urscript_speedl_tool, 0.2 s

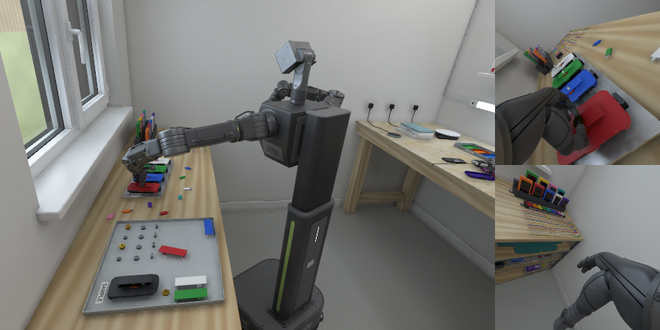R 147 442 1691, 1 100 0, -66 0 75, 81, tips 13 -11 103, 20 90 104, 5 89 105, -8 34 55, -18 33 50. L -429 681 1186, 0 100 0, 14 0 -99, 7, tips 15 -25 90, 15 -53 92, 5 -37 63, -8 -35 56, -18 -34 51. Base. Camera 1525, 3 42 91, 100 -8 0

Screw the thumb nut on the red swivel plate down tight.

speedl(in_tool([0.000, 0.000, 0.000, 0.00, 0.00, 0.00]), a=5) # right
rq_move(2) # right
set_thumb([0.000, 0.000, 0.000]) # right
set_index([0.000, 0.000, 0.000]) # right
set_middle([0.000, 0.000, 0.000]) # right
set_ring([0.000, 0.000, 0.000]) # right
set_little([0.000, 0.000, 0.000]) # right
speedl(in_tool([0.000, 0.000, 0.000, 0.00, 0.00, 0.00]), a=5) # left
rq_move(255) # left
set_thumb([-0.010, -0.007, -0.001]) # left
set_index([0.017, 0.007, -0.001]) # left
set_middle([0.000, 0.000, 0.000]) # left
set_ring([0.000, 0.000, 0.000]) # left
set_little([0.000, 0.000, 0.000]) # left
set_base([0.000, 0.000, 0.00])
